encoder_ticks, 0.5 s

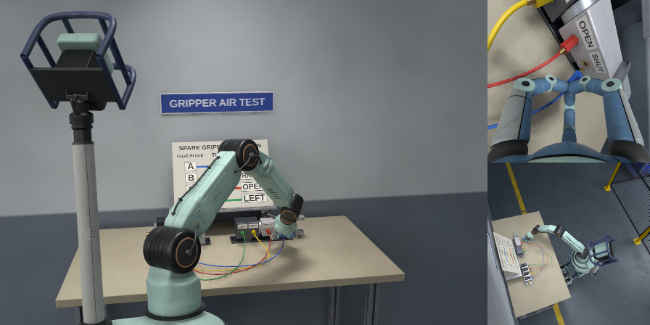R joints 52 45 87 -97 -37 126, 491 -469 51, 69 -6 -72, 29 -89 36, 1, tips 0 -9 133, 6 3 130, -8 6 133. Torso joints 233. Base. Camera -1301 69 804, 95 -20 -24, -21 -98 0
2642,2558,3042,942,1628,3481,1,0,-9,133,6,3,130,-8,6,133,233,0,0,2048

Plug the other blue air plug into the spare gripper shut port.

2627,2566,3019,931,1642,3513,0,0,-4,130,3,2,128,-3,1,128,233,0,0,2048
